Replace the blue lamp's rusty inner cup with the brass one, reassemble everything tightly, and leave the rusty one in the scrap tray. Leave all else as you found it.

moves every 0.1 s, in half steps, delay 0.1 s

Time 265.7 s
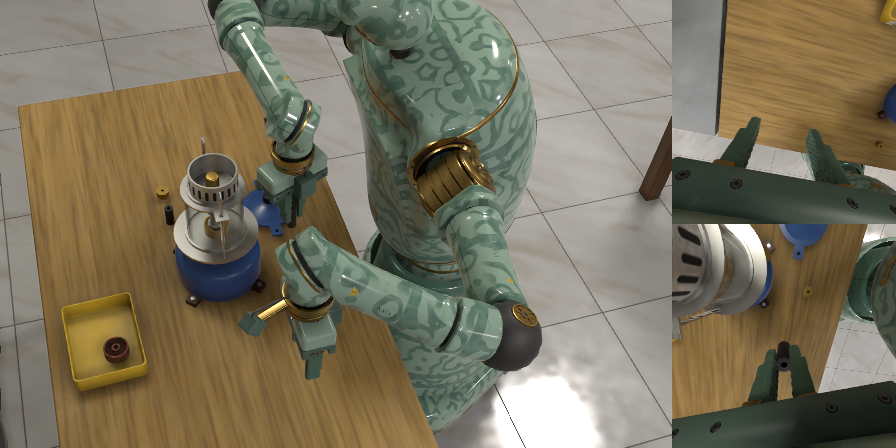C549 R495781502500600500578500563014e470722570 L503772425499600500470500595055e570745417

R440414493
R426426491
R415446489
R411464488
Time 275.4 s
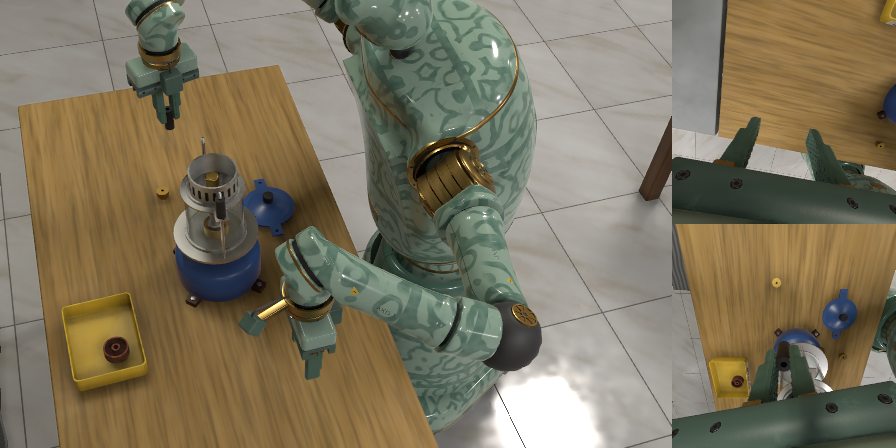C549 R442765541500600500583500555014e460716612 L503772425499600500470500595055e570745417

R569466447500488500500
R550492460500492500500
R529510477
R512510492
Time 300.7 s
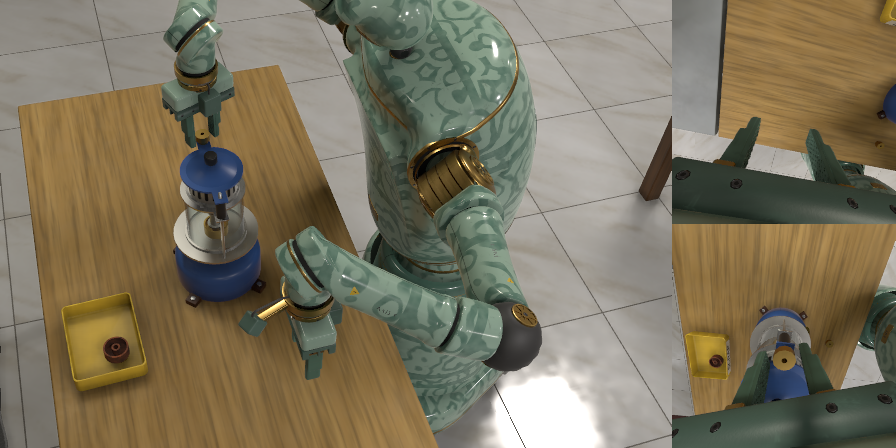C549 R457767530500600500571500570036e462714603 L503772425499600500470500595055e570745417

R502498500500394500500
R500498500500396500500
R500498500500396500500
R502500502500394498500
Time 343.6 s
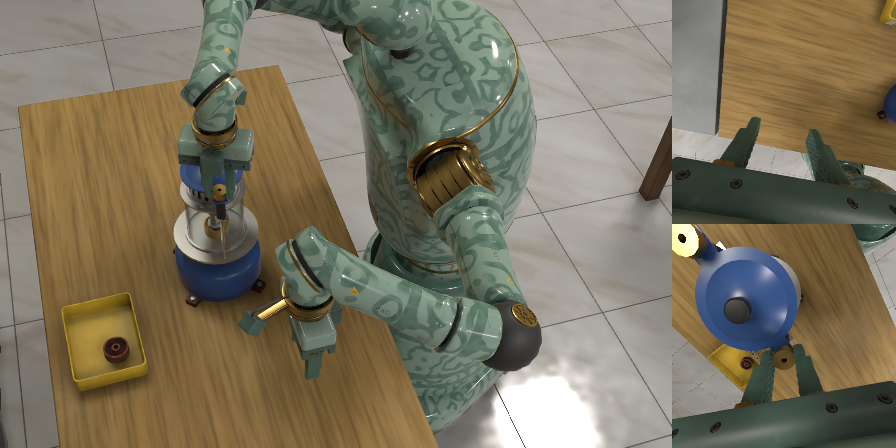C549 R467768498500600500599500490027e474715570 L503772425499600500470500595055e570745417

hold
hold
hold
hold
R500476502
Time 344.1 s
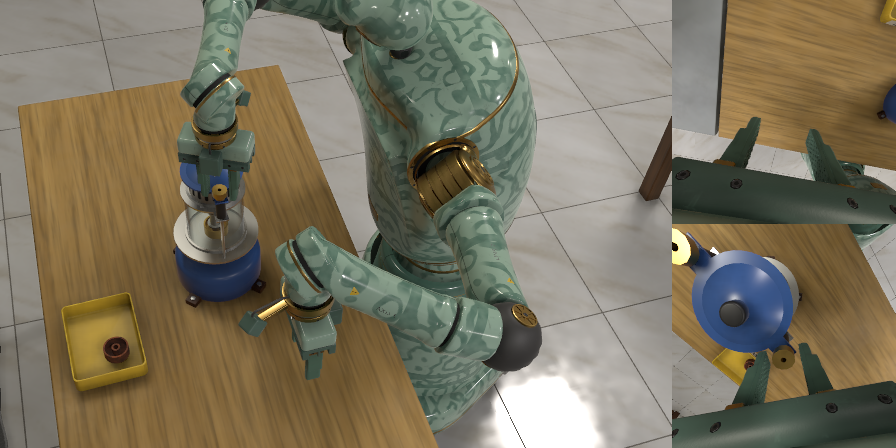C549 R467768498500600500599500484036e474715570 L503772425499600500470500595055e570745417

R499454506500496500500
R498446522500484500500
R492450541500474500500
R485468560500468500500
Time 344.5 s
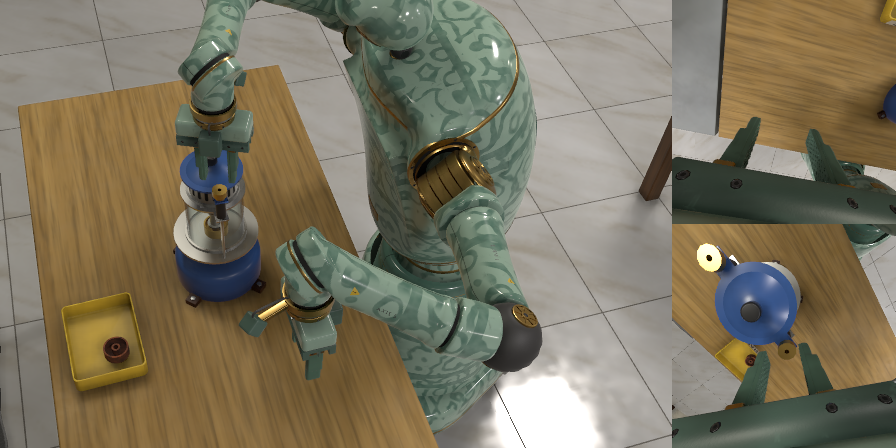C549 R466758501500600500600500493036e476711572 L503772425499600500470500595055e570745417

R479486571500468500500
R476502575500468500500
R477514573500468500500
R477522569500468498500
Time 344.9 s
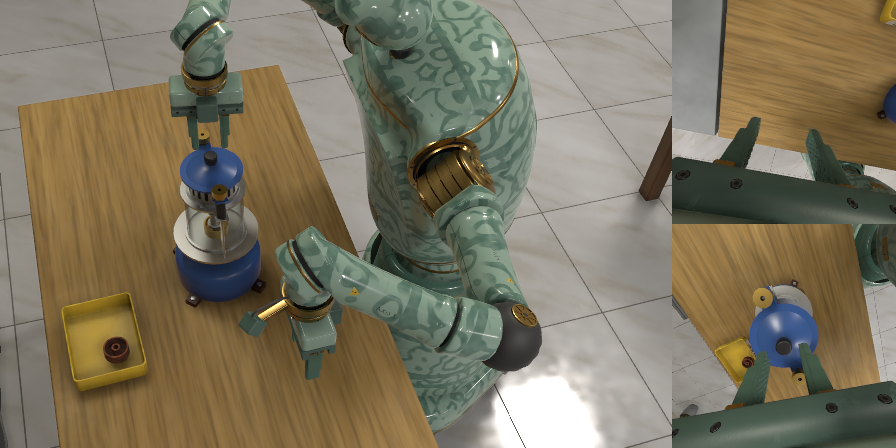C549 R461756516500600499598501518036e471707587 L503772425499600500470500595055e570745417

R480526567502470498500
R484534552502476500500
R490536531500484500500
R496532513500492500500
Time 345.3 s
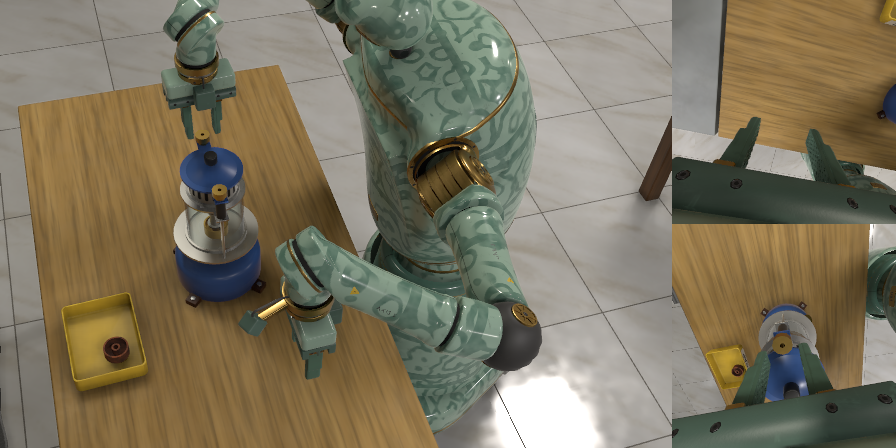C549 R457763529500600499593500537036e465709601 L503772425499600500470500595055e570745417

R499524504
hold
R502502500
R502500500500500500464
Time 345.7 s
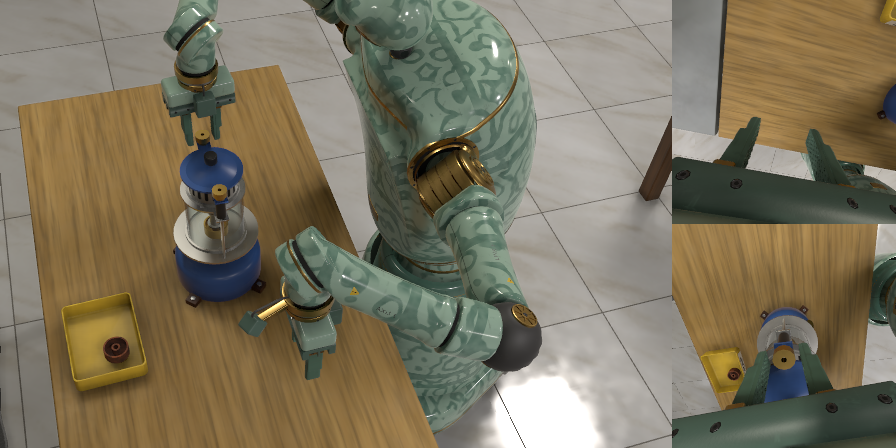C549 R457768530500600499592500539036e463712603 L503772425499600500470500595055e570745417

hold
hold
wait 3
R500498500500534500500
R500498500500566500500
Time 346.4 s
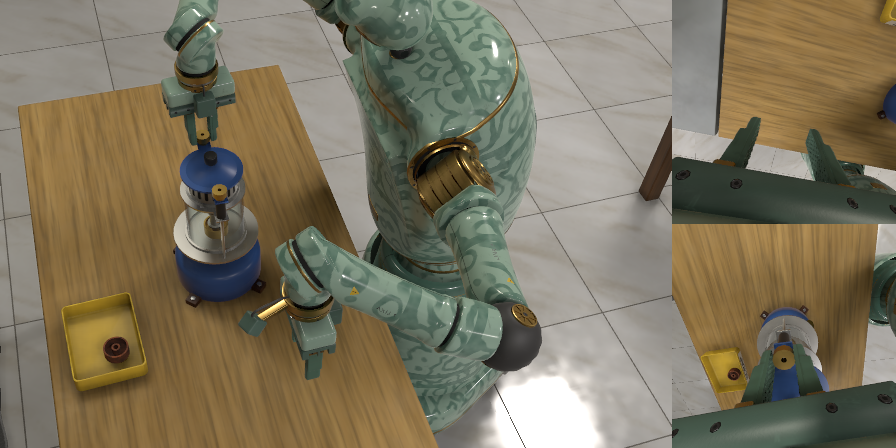C549 R457768530500600499592500539024e463712603 L503772425499600500470500595055e570745417

R500498500500576500500
R500498500500576500500
R500498500500554500500
R500498500500528500500
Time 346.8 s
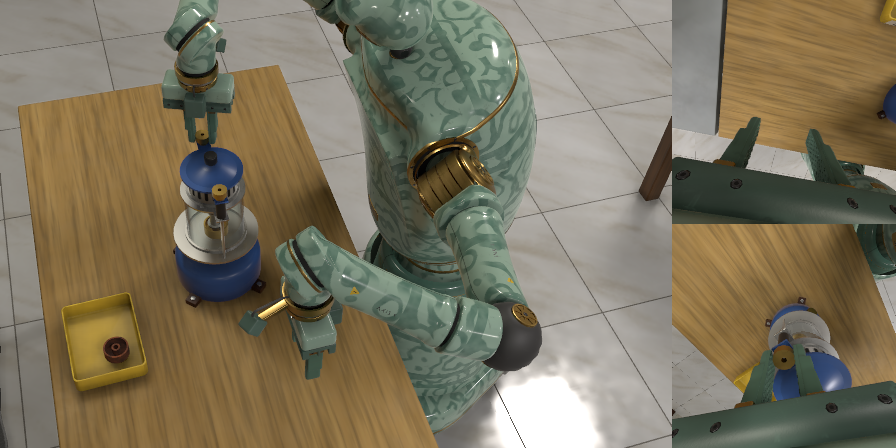C549 R457768530500600499599500488024e463712603 L503772425499600500470500595055e570745417

R500500500500492500500
hold
hold
hold
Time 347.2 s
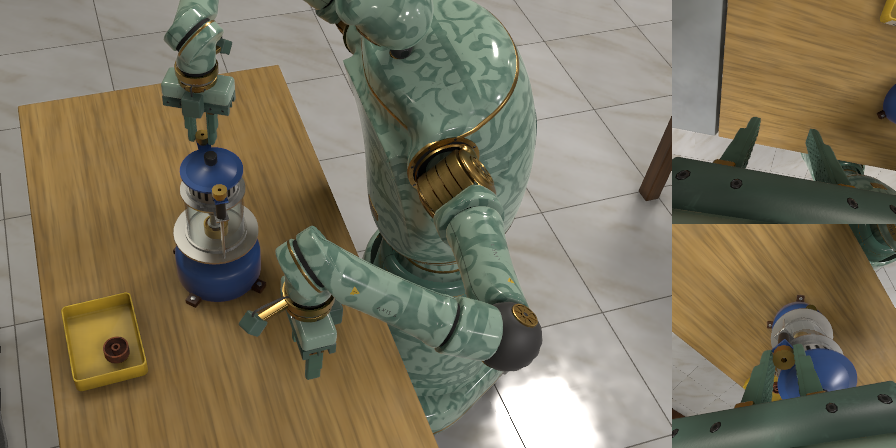C549 R457768530500600499598500483024e463712603 L503772425499600500470500595055e570745417

hold
R500500500500512500500
R500500500500524500500
R500500500500532500500
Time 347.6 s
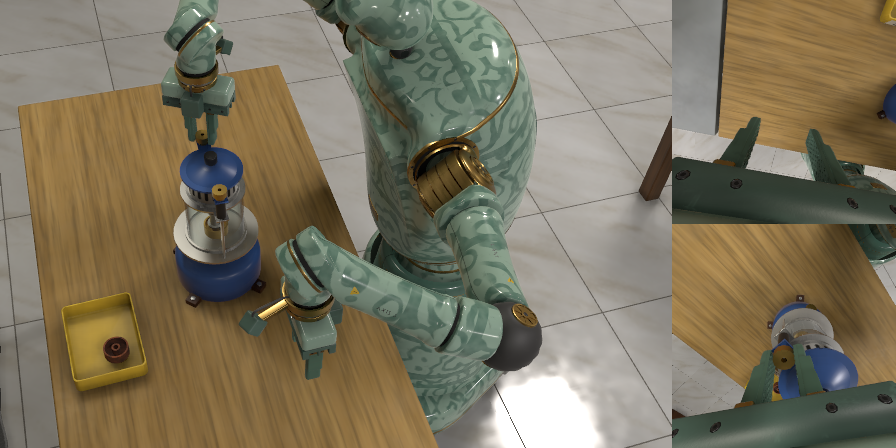C549 R457768530500600499598500478024e463712603 L503772425499600500470500595055e570745417

R500500500500534500500
R500498500500526500500
R502498502500518500500
R502498502500514500500
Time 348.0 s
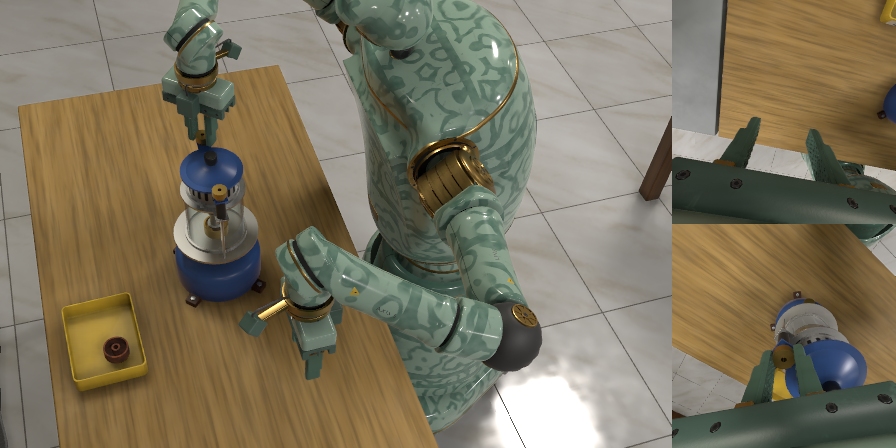C549 R457768530500600500591500459023e463712602 L503772425499600500470500595055e570745417

R502498500500512500500
R502498500500510500500
R500498500500512500500
R502498500500520500500
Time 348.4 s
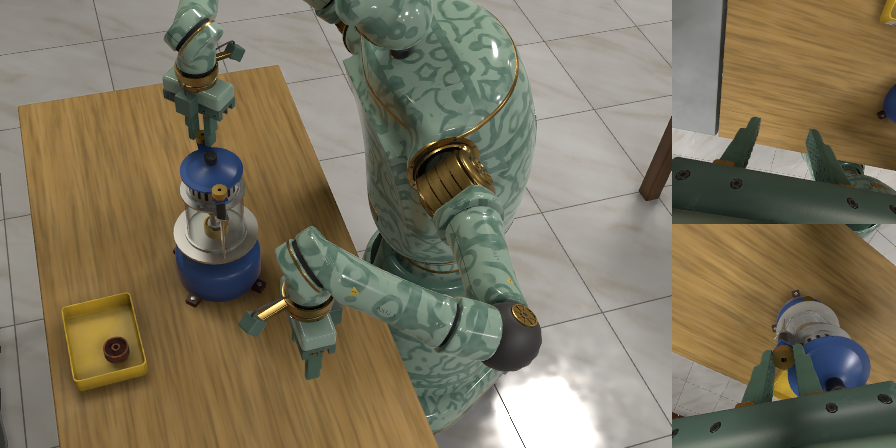C549 R457768530500600500587500452023e463712603 L503772425499600500470500595055e570745417

R502498502500528500500
R502500502500532500500
R502498500500532500500
R502498500500520500500
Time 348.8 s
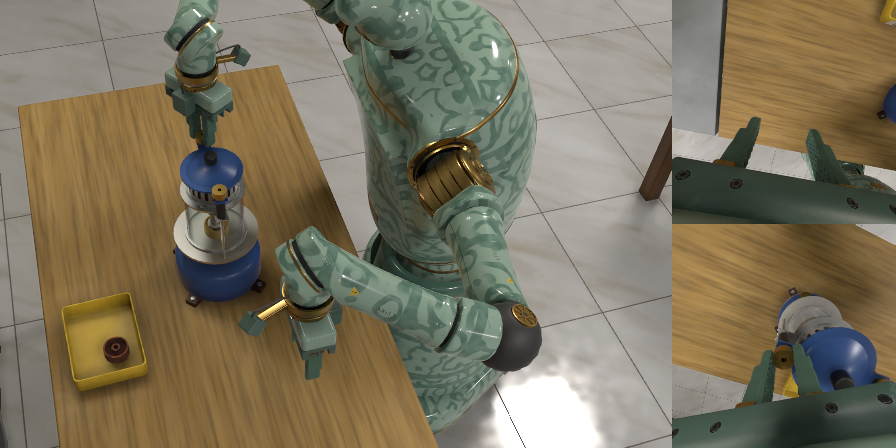C549 R457768530500600499577500436022e463712603 L503772425499600500470500595055e570745417

R502498500500510500500
hold
hold
R502498500500504500514
hold
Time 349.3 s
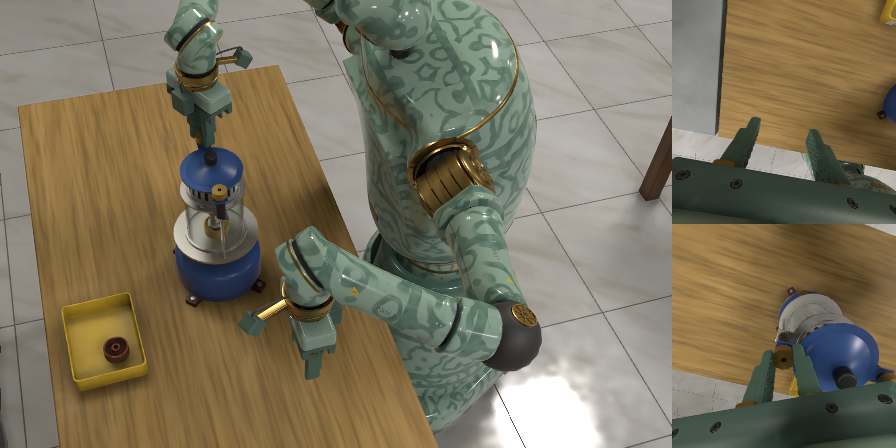C549 R457768530500600500573500432022e463712603 L503772425499600500470500595055e570745417

hold
R500500502
R500486502
R500462500500498500500
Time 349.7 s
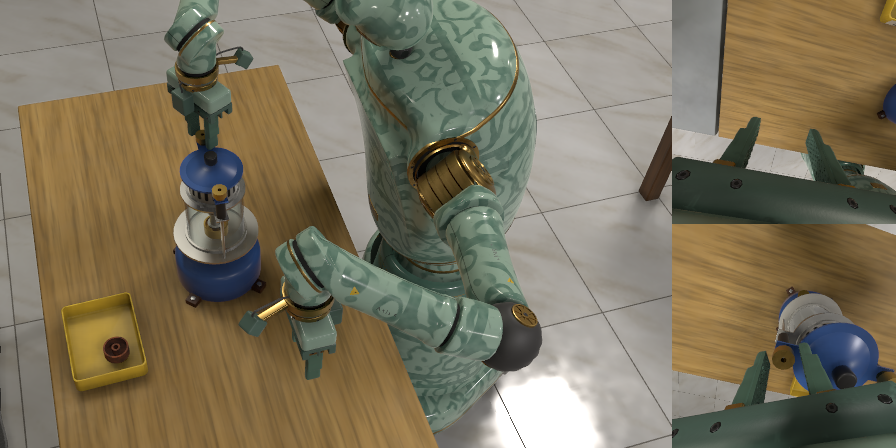C549 R457768530500600500572500431036e463712603 L503772425499600500470500595055e570745417

R507444483500490500500
R518440455500480500500
R525454429500472500500
R528484414500470500500
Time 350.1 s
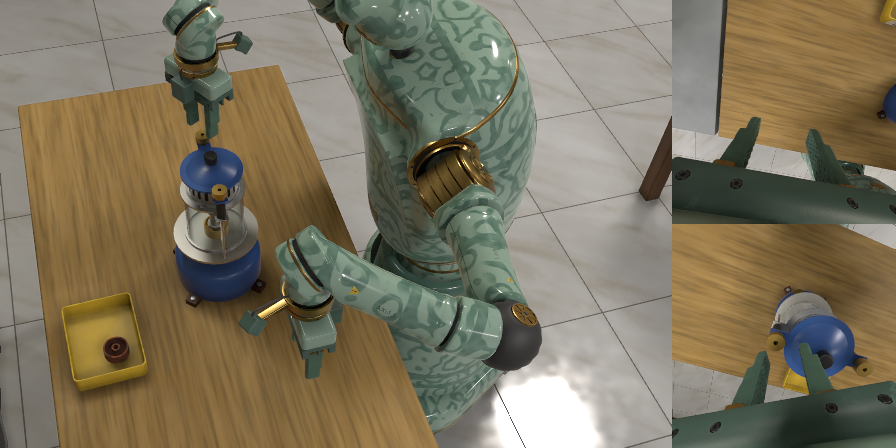C549 R459756523500600500579500439036e469707593 L503772425499600500470500595055e570745417

R529510408500470500500
R529528410500468500500
R526540425500472502500
R518544448498480502500
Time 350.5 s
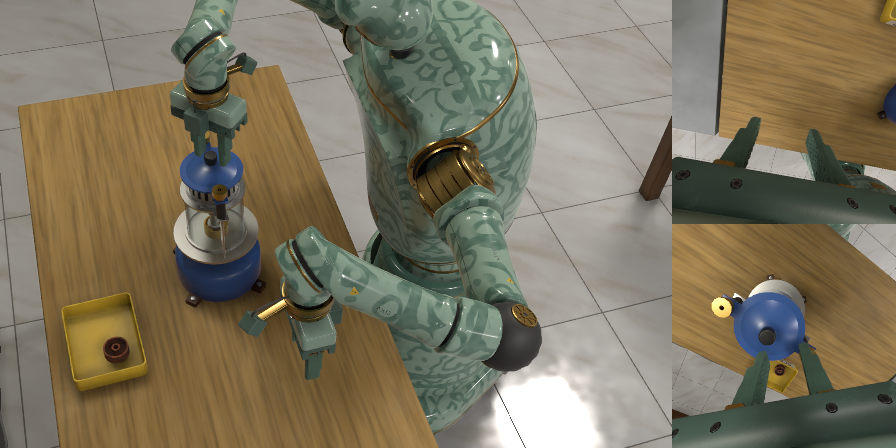C549 R465758505500600501590500457036e474710577 L503772425499600500470500595055e570745417

R509540471498488500500
R504532491
R500522498
R502508500
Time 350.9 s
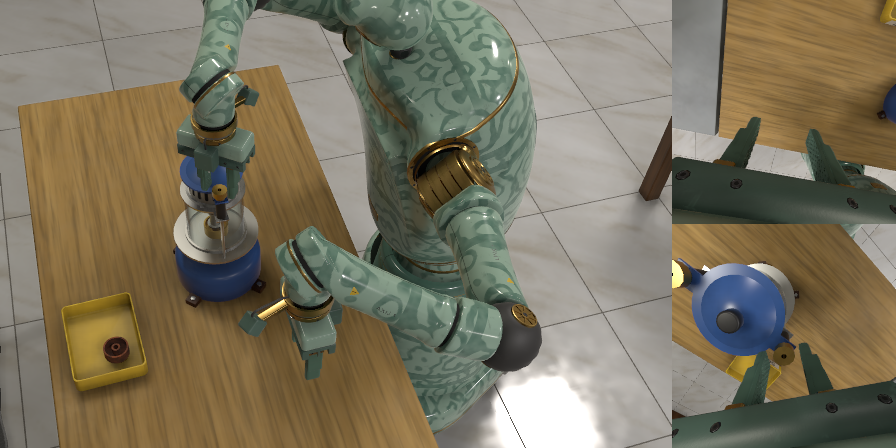C549 R467766498500600500594500466036e474715570 L503772425499600500470500595055e570745417

hold
hold
R500498502500500500464
hold
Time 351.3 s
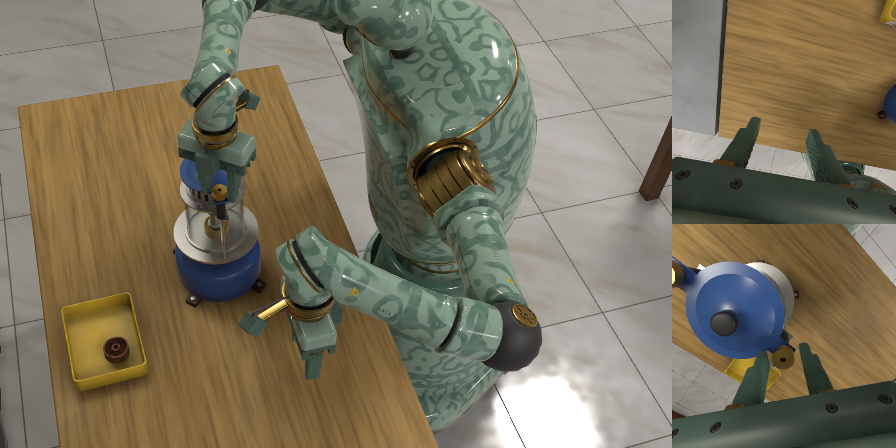C549 R467767498500600500594500466036e474716570 L503772425499600500470500595055e570745417

hold
R502500500
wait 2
R502500500500518500500
R502500500500534500500
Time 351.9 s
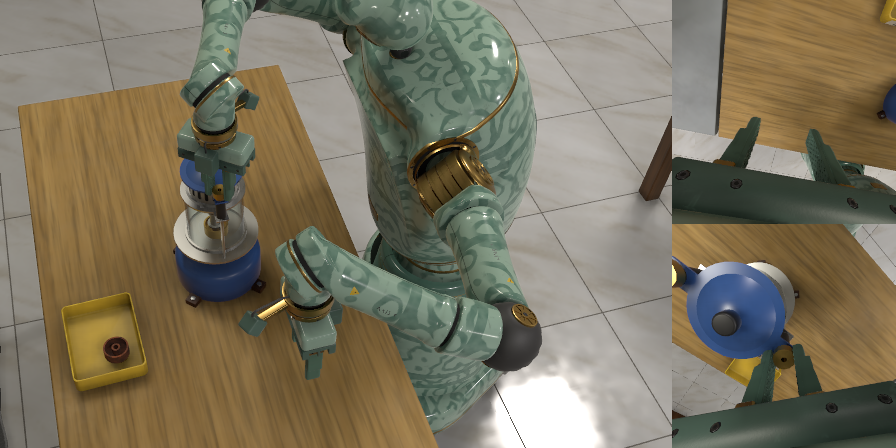C549 R467767498500600500594500466022e474716570 L503772425499600500470500595055e570745417

R502500500500540500500
R502498500500496500500
hold
hold
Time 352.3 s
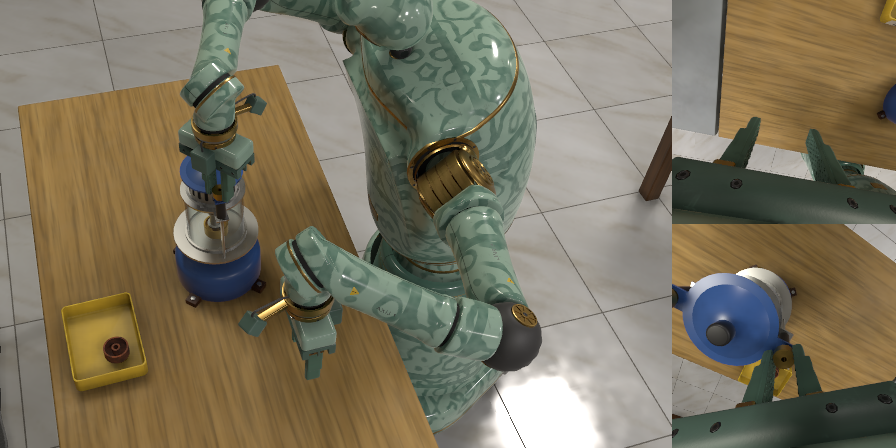C549 R467767498500600500589500454022e474716570 L503772425499600500470500595055e570745417

hold
hold
R502498500500510500500
R502498500500524500500
R502498500500534500500
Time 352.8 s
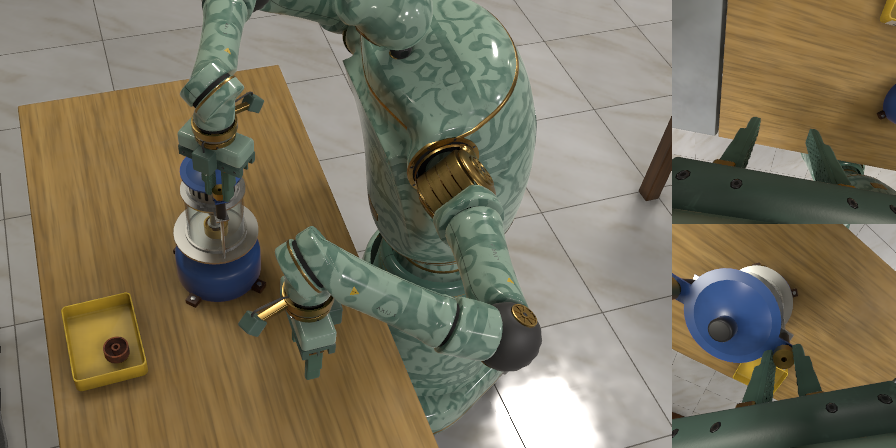C549 R467767498500600500589500455022e474716570 L503772425499600500470500595055e570745417

R502498500500534500500
R502498500500526500500
R502498500500520500500
R502498500500500500500
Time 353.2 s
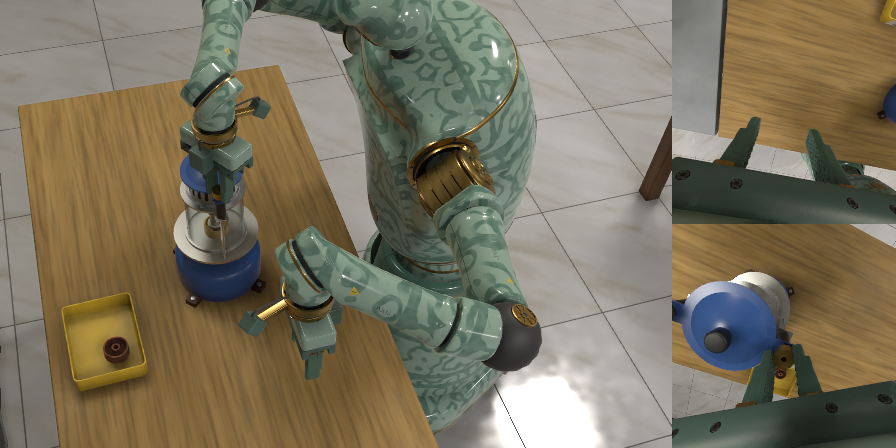C549 R467767498500600500579500438022e474715570 L503772425499600500470500595055e570745417

hold
hold
hold
hold
R502498500500496500514
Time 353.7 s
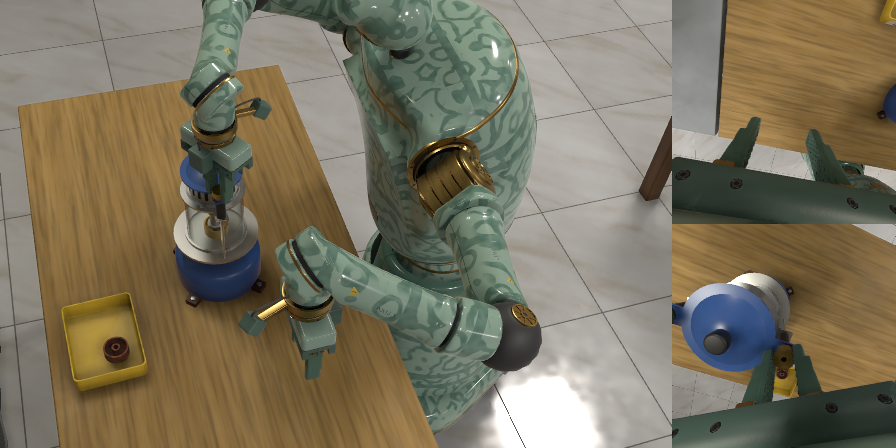C549 R467767498500600500578500437022e474715570 L503772425499600500470500595055e570745417

hold
hold
hold
hold
R502482502
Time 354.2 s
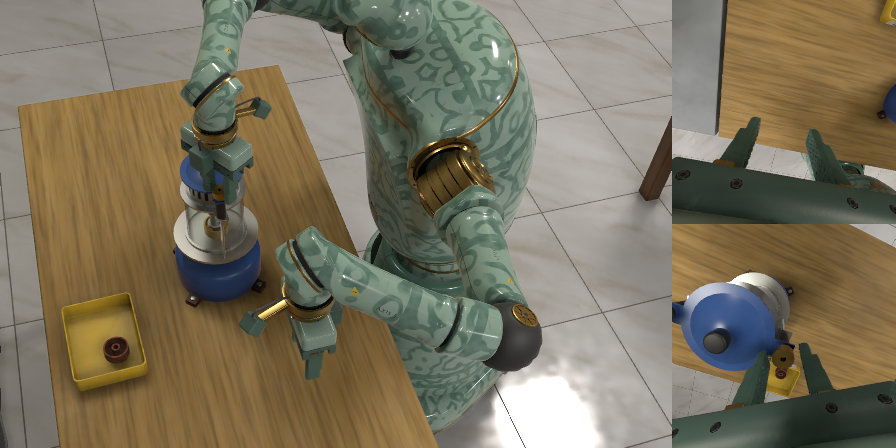C549 R467767498500600500579500438036e474715570 L503772425499600500470500595055e570745417

R502458502
R502444523
R501442551
R501450575
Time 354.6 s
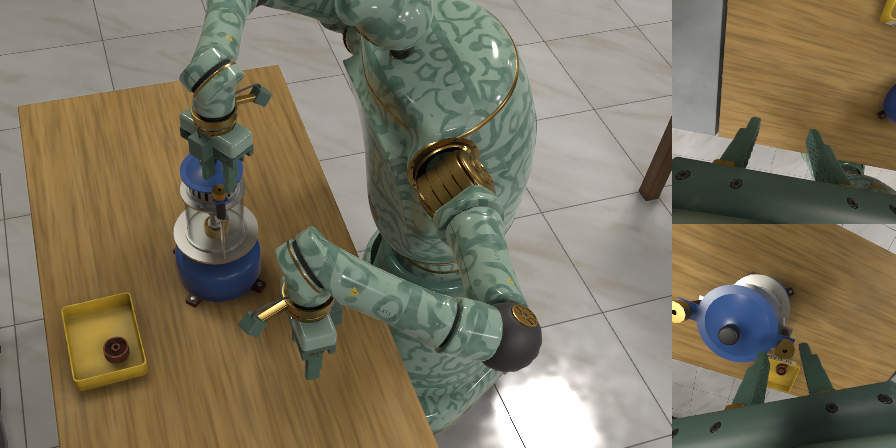C549 R467760500500600500579500439036e476712572 L503773425499600500470500595055e570745417

R502462588500500500534
R507468595
R511472597
R510474599
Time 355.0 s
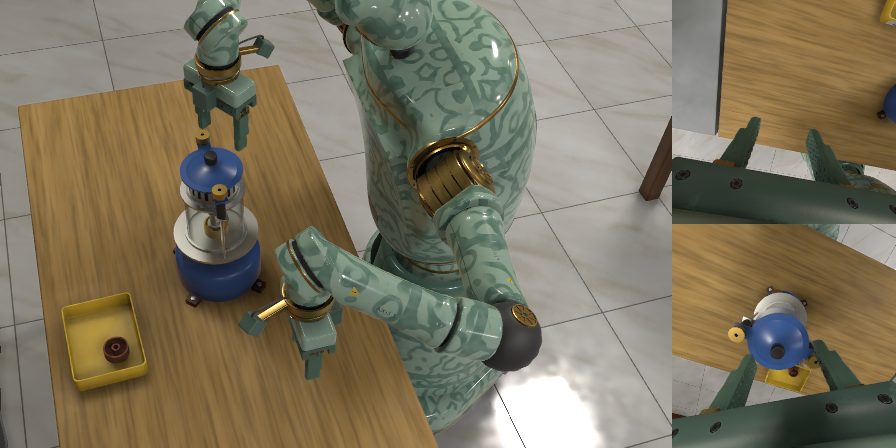C549 R467751518499600499579500439070e472704590 L503772425499600500470500595055e570745417

R508476599
R504478600
R502480600
R502484600e500512591
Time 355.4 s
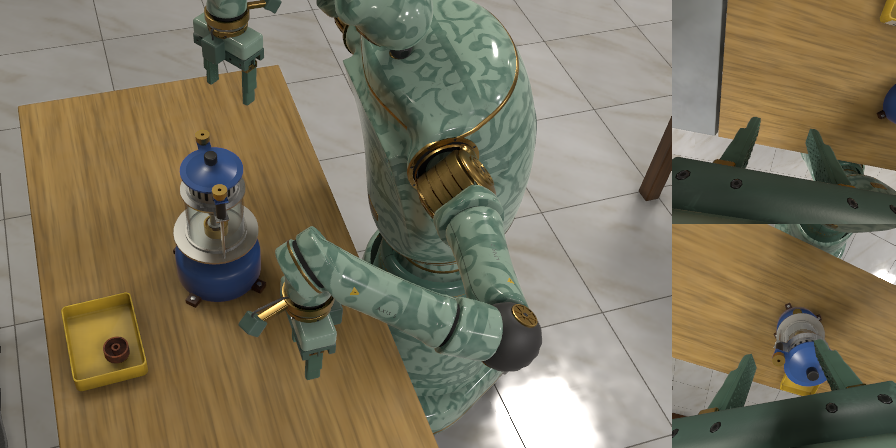C549 R469745540499600499579500439070e472701612 L503772425499600500470500595055e570745417

R500488600e496524589
R498492589e496528577
R500496569e501524561
R501500541
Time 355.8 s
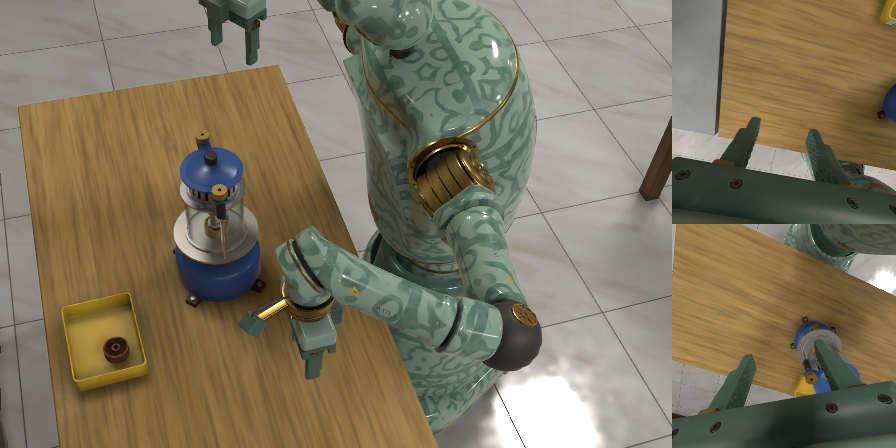C549 R469742561499600499579500439070e471705631 L503772425499600500470500595055e570745417

R501500514
hold
hold
hold
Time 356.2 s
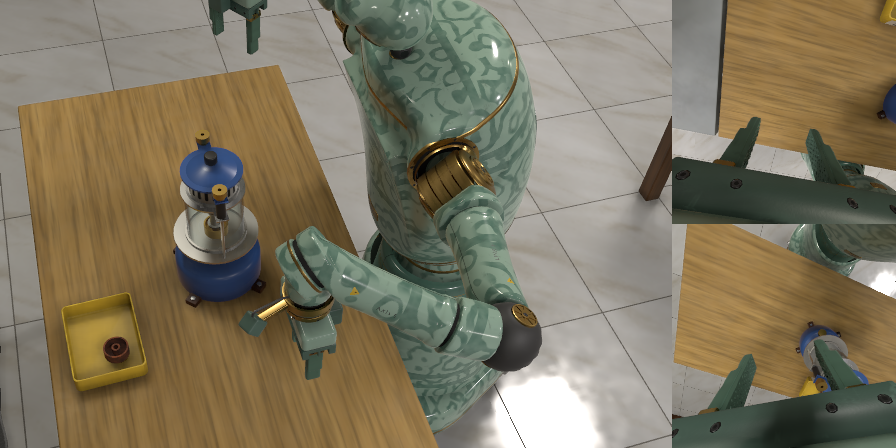C549 R469742566499600500579500439070e472707636 L503772425499600500470500595055e570745417

hold
hold
hold
hold
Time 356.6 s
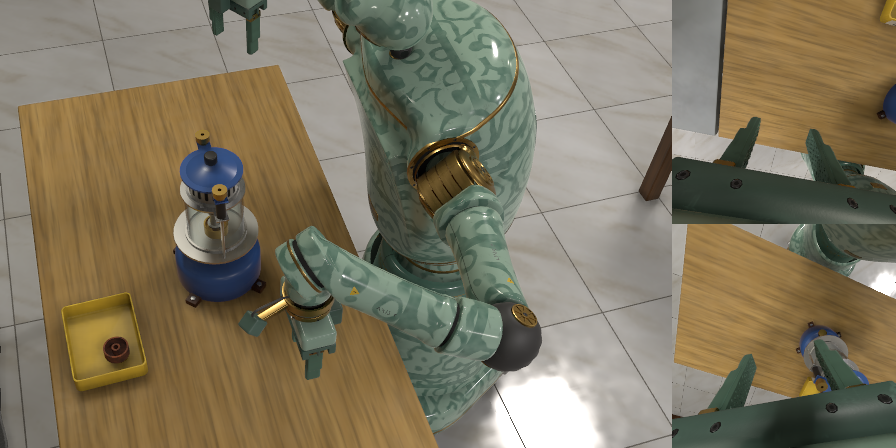C549 R469743566499600500579501439070e472707636 L503772425499600500470500595055e570745417

hold
hold
hold
hold
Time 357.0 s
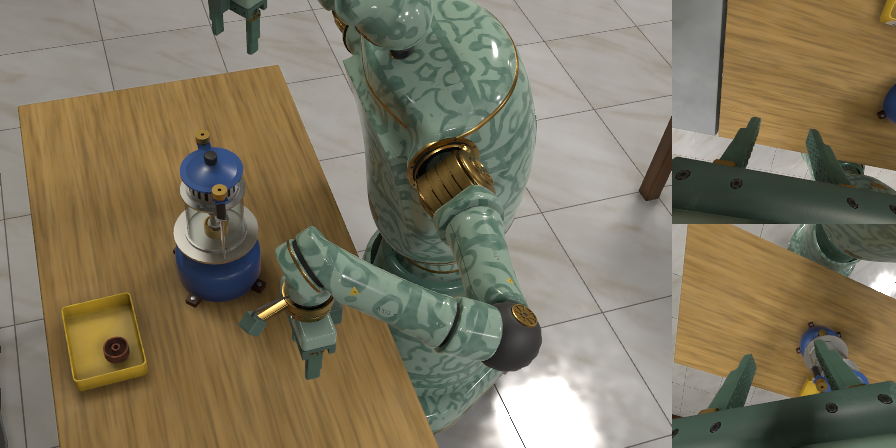C549 R469743566499600500579500439070e472707636 L503772425499600500470500595055e570745417

done
